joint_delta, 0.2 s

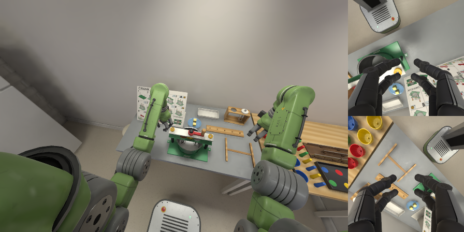R joints 17 2 94 20 112 158 -40, 522 -332 302, 0 1 -100, -70 72 0, 38, tips 18 -28 147, 18 27 147, -18 27 147, -18 -27 147. L joints -4 -11 85 44 75 -165 -36, 507 170 248, -1 0 -100, 42 91 0, 27, tips 18 24 146, 18 -19 145, -18 -19 145, -18 19 145. Torso joints 819. Base. Camera 110 16 823, 64 14 -75, 22 -98 0

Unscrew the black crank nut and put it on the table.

R499497502501499500502502t500500500i500502500m500502500r500498500 L470531473499502498291507t500501500i500495501m500495501r500505501 B500500500
